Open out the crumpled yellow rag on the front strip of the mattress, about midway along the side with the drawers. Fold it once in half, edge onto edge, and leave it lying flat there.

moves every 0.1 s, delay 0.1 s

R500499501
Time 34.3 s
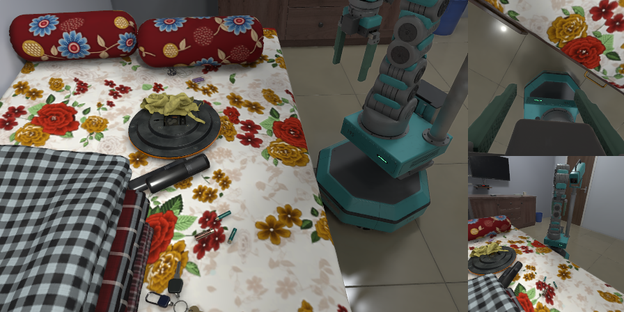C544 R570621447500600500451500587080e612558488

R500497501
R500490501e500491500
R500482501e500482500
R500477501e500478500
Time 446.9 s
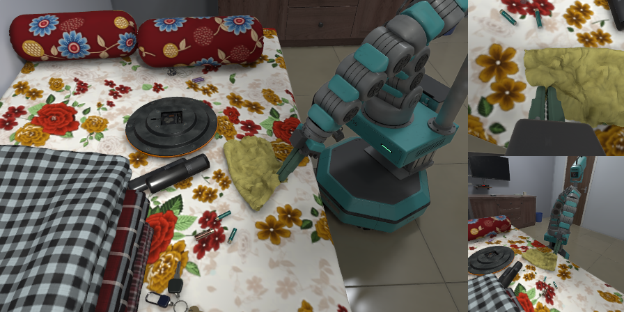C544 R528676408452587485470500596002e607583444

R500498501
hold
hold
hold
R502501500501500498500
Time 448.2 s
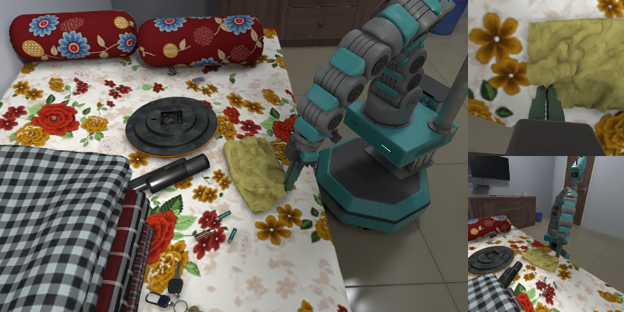C544 R534684406482598495471499596002e592584441

R507514499503500487500
R505510499502500491500
R504506500501500494500
hold
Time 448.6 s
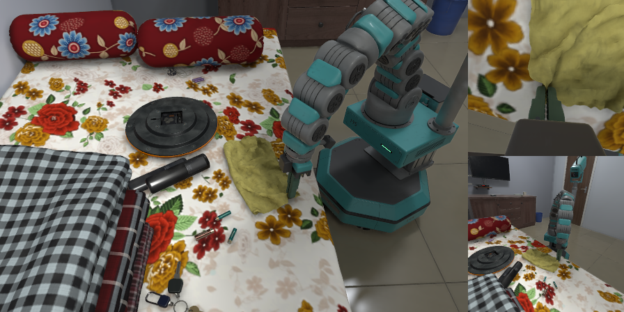C544 R537689405498600500471500596002e580589439

R500500500500500499500
hold
hold
R500499501500500500518
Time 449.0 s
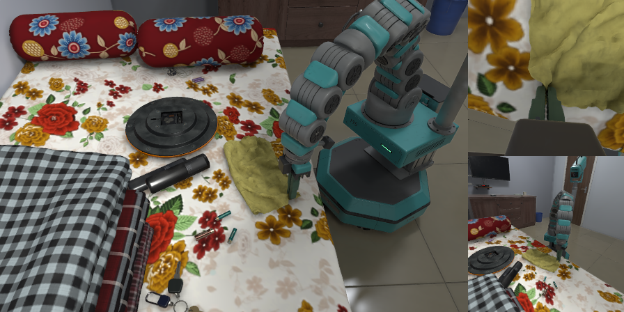C544 R537690405500600500471500596002e578590439

hold
hold
hold
hold
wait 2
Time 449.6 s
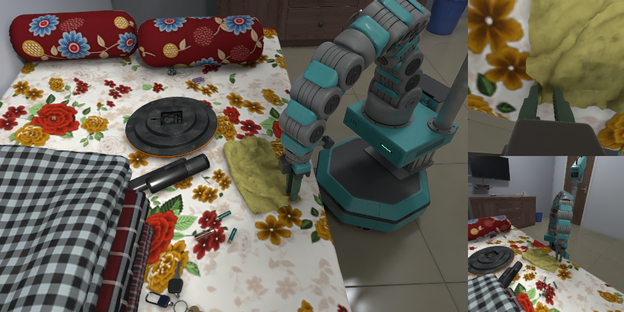C544 R537690405500600500471500596020e578590439

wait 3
R500492501
R500484501
R499474503500499500500
R497469505500496500503
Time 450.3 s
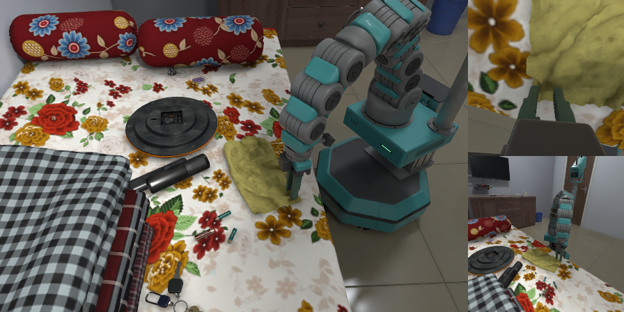C544 R537687405500600500471500596020e578588440

R495477507500490500500
R495490509500485500505
R494497511500482500500
R493498511500481500503
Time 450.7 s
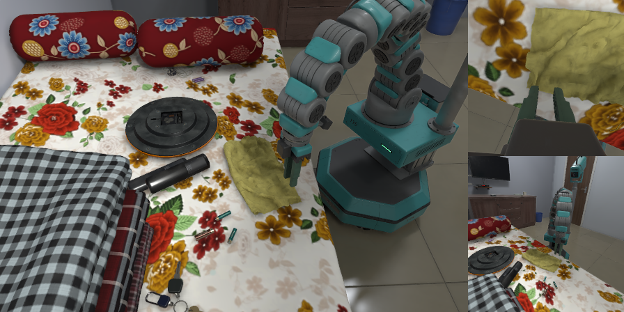C544 R535678407500600500458500591024e578583444

R492499512500482500500
R491500512500482500500
R491500512500482500500
R491499512500482500505
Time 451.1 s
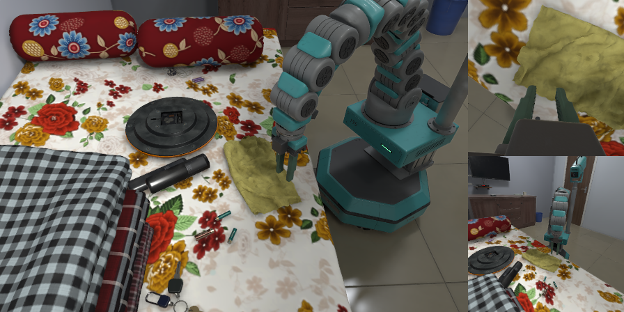C544 R531678412500600500434500575027e575582447

R491499512500482501500
R491499512500482501500
R492499511500482500500
R491499511500482500504
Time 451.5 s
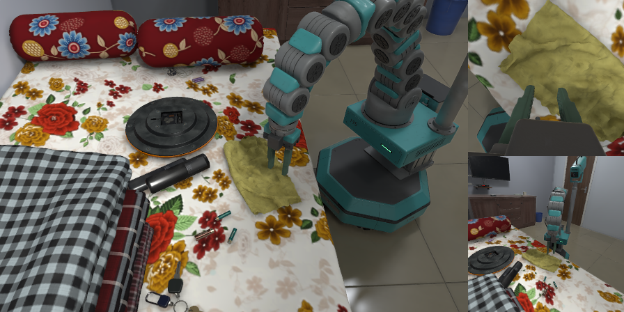C544 R528678417500600500416500554032e572582450

R491500512500482501500
R491500512500482501500
R491499512500482500500
R491499512500482500504
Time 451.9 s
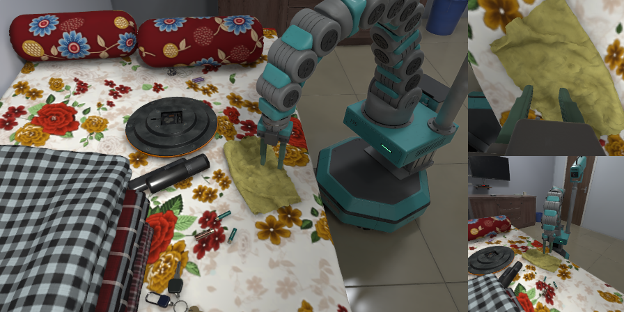C544 R524678422500600500404500529036e569581454

R492500512500482500500
R492500512500482500500
R491499512500482501500
R492499511500482501504
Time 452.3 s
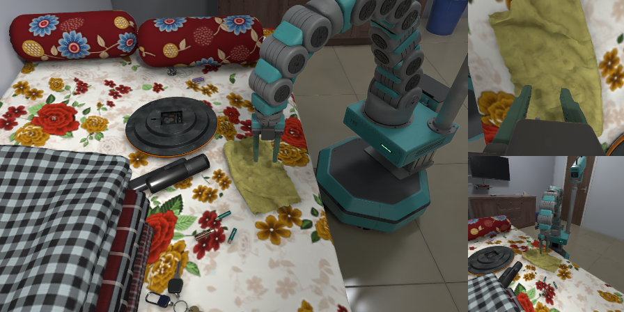C544 R520678427500600500400500502040e565581458

R492500512500482500500
R492500512500482500500
R492500512500482500500
R492499512500482500505
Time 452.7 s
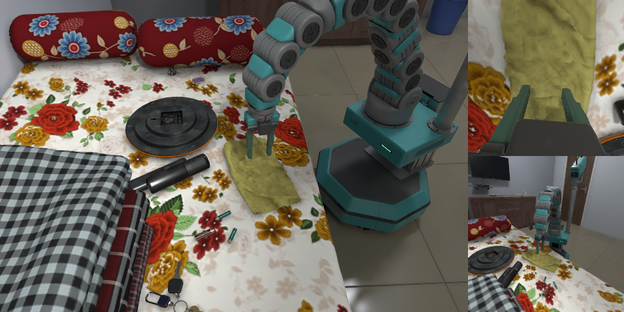C544 R516679432500600500403500474044e562581462

R491500512500482500500
R491500512500482501500
R491500512500482501500
R492499512500482500504
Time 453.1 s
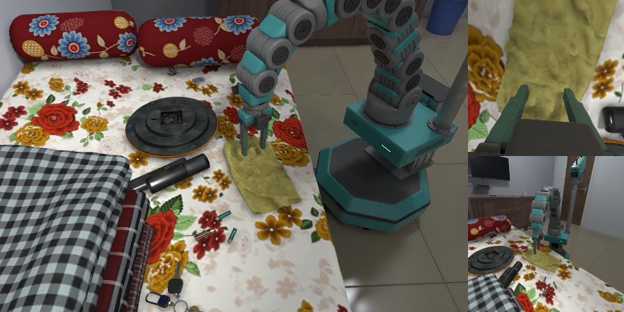C544 R512679437500600500414500449049e559582466

R492500512500482500500
R491500512500482500500
R491499512500482500500
R491500512500482501504
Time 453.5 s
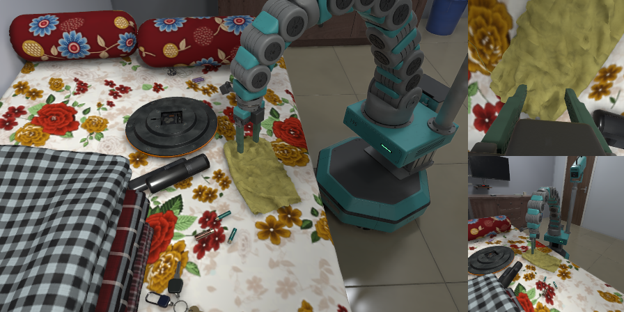C544 R508679442500600500432500427053e556582470

R492500511500483501500
R493500510500485500500
R495499507500489500500
R497500505500493500500
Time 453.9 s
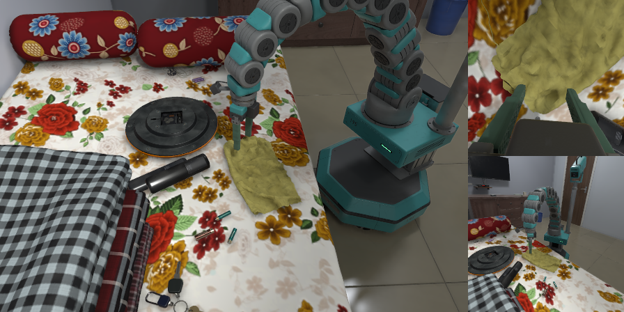C544 R505679447500600499452499412057e553583474

hold
hold
hold
hold
R500501501500502500500
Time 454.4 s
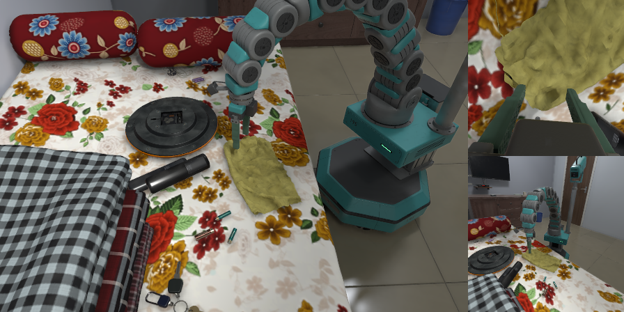C544 R504679448500600500458500409057e553583475

R500503502501505500495
R499506503501509500500
R498509503501512500491
R498510503500513500500
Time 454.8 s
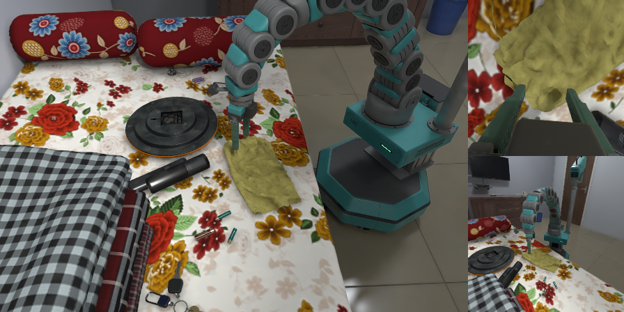C544 R504681448500600501451501413056e552584474

R499511503500513500500
R500512503501509500500
R500513502500504500500
R499513501
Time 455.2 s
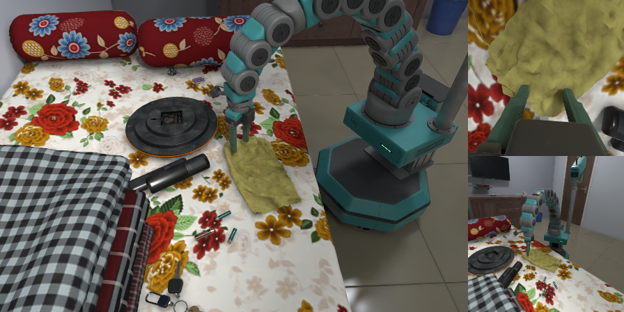C544 R503687449501600502437502422048e550587473

R499511501
R500506501
hold
hold
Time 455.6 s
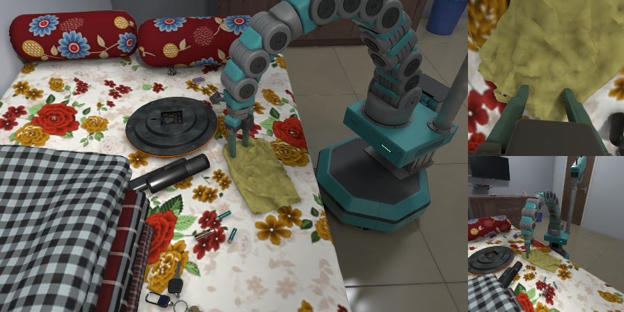C544 R503692449501600501436501423048e549589473

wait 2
R501501500
R501502500
R500502501
R500502501
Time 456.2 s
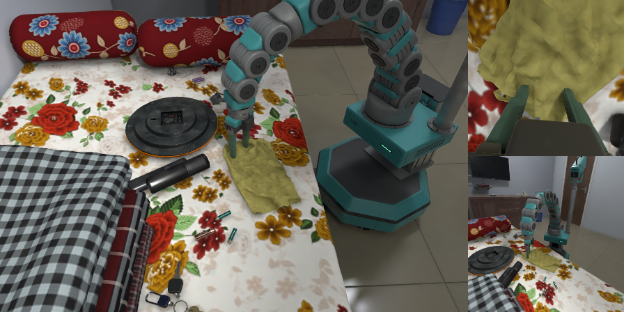C544 R503692449500600501436501423048e549589473

R502503500501498500500
R503504499501495500500
R505504496500491499500
R507504495500487499500
